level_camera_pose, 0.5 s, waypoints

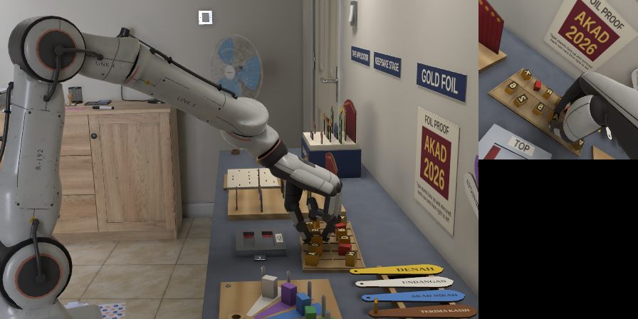R 151 457 1198, 5 100 1, 100 -5 0, 5, tips 21 47 176, 22 86 178, 9 61 98, -14 57 87, -30 57 78. Base. Camera 1298, -1 23 97, 100 3 0
R538614550505600501600495500005t500500500i500500500m500500500r500500500l500500500 B500500500

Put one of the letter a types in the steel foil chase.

R538608550505600501600495500000t503527491i504475491m500500493r499502493l499502495
